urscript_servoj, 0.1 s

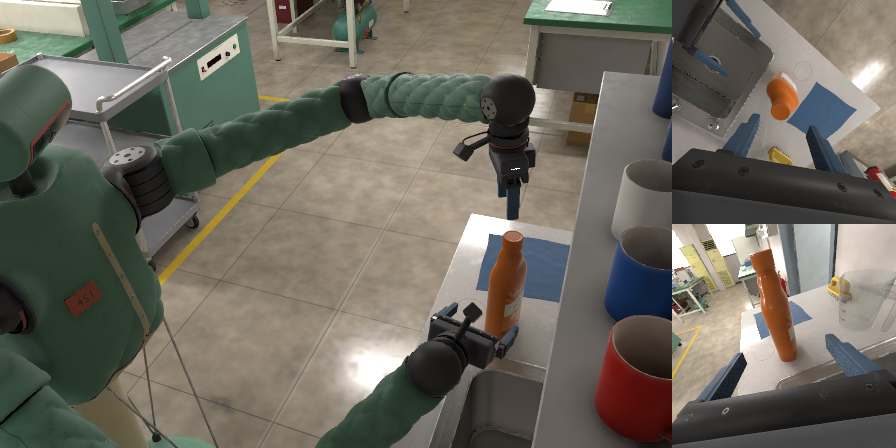R joints 47 5 -39 92 -110 58 -29, 836 242 152, 19 93 -32, 98 -20 1, 110. L joints 97 53 -75 91 -90 106 -118, 840 386 329, 9 2 -100, -39 92 -2, 65. Torso joints 650. Camera 954 -584 1006, -35 72 -60, 92 39 -7
servoj([0.8275, 0.0926, -0.6885, 1.6056, -1.9157, 1.0180, -0.4988]) # right
rq_move(0) # right
servoj([1.6934, 0.9174, -1.3168, 1.5896, -1.5706, 1.8525, -2.0681]) # left
rq_move(103) # left
set_torso([0.650])

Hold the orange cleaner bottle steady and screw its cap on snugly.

servoj([0.8282, 0.0945, -0.6870, 1.6062, -1.9099, 1.0200, -0.5014]) # right
servoj([1.6939, 0.9180, -1.3164, 1.5894, -1.5687, 1.8550, -2.0691]) # left
